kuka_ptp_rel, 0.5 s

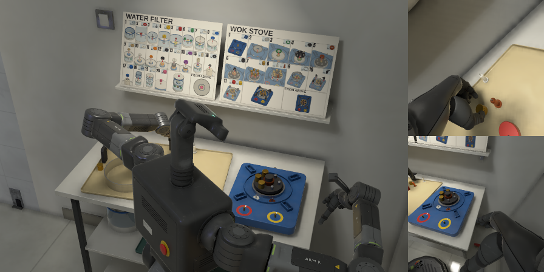R joints 80 52 -75 97 -76 60 -163, 477 -136 200, -35 36 -86, 83 55 -11, 96, tips 15 -12 123, 21 106 124, 4 106 125, -13 107 122, -28 104 102. L joints 95 100 -114 99 58 -38 46, 361 610 65, 1 0 -100, -87 -49 0, 18, tips 15 -24 124, 15 -70 125, 6 -44 74, -10 -40 66, -21 -39 60. Torso joints 301. Base. Camera -543 -887 1309, 48 68 -56, 82 -57 0

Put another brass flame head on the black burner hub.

R: PTP_REL {A1 -0.06, A2 0.02, A3 -0.01, A4 -0.02, A5 0.01, A6 -0.04, A7 -0.06}
L: PTP_REL {A1 0.46, A2 -0.25, A3 -1.95, A4 -1.69, A5 -1.00, A6 0.70, A7 1.88}
L: GRIP(18.7)
